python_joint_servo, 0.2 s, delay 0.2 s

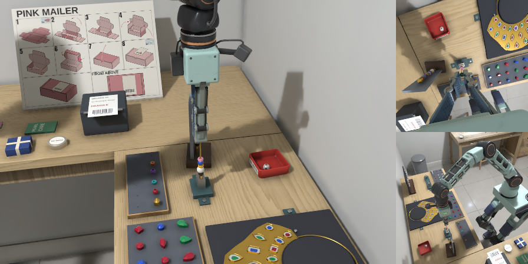R joints 15 38 35 76 -22 72 27, 596 58 155, -1 0 -100, -11 -99 1, 11. Torso joints 322. Base. Camera 404 -637 594, 22 82 -52, 96 -27 -2
arm.servo_j([0.269, 0.668, 0.604, 1.330, -0.381, 1.265, 0.465])
arm.gripper.move(0.011)
torso.move(0.322)
base.move(0.000, 0.000, 0.000)

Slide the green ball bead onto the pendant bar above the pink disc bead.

arm.servo_j([0.280, 0.699, 0.617, 1.373, -0.413, 1.206, 0.490])
arm.gripper.move(0.007)
